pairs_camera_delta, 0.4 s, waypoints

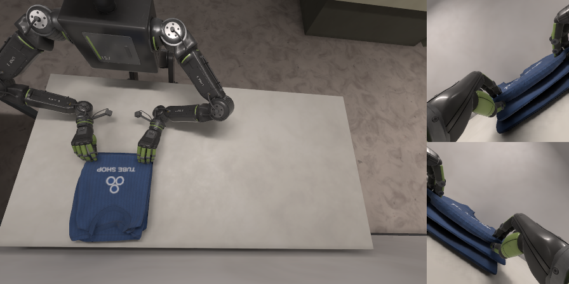R -514 68 856, 13 94 33, 21 30 -93, 5, tips 16 34 125, 22 54 126, 4 54 126, -13 48 122, -28 49 110. L -312 77 873, -27 92 30, 8 -29 95, 6, tips 16 -33 125, 22 -55 126, 4 -53 126, -13 -49 123, -28 -49 109. Base. Camera 1740, 10 -31 -95

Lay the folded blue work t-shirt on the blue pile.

R: position x=+1 y=-10 z=+6 rotation rx=+0.4 ry=-0.1 rz=+0.0 grip=-5 thumb thumb_x=-1 thumb_y=+2 thumb_z=-1 index index_x=-1 index_y=-4 index_z=-2 middle middle_x=-1 middle_y=-1 middle_z=-1 ring ring_x=+1 ring_y=-1 ring_z=+0 little little_x=+0 little_y=+1 little_z=+0 | L: position x=+2 y=-6 z=+5 rotation rx=+0.3 ry=+0.1 rz=-0.1 grip=-6 thumb thumb_x=-1 thumb_y=-4 thumb_z=-1 index index_x=+0 index_y=+3 index_z=-1 middle middle_x=+0 middle_y=+2 middle_z=-1 ring ring_x=+1 ring_y=+1 ring_z=-1 little little_x=+0 little_y=+0 little_z=+0 | base forward=+0 left=+0 turn_left=+0.0
